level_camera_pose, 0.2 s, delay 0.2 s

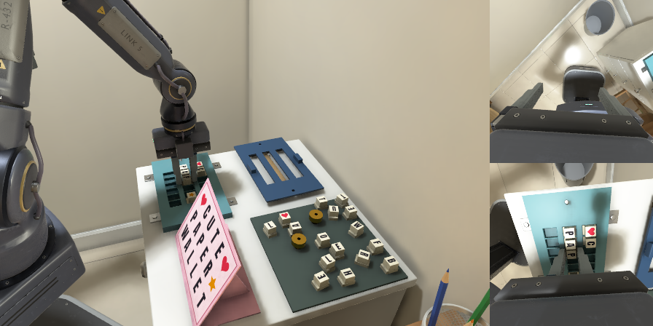R -133 476 620, 0 100 -1, 95 0 31, 23. L -532 268 793, 0 100 0, 89 0 -46, 110. Base. Camera 1226, 0 58 82, 100 1 0
R467619405500600499595500531023 L367567448500600500589500454110 B500500500

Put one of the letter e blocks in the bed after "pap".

R473608400500600499595500531023
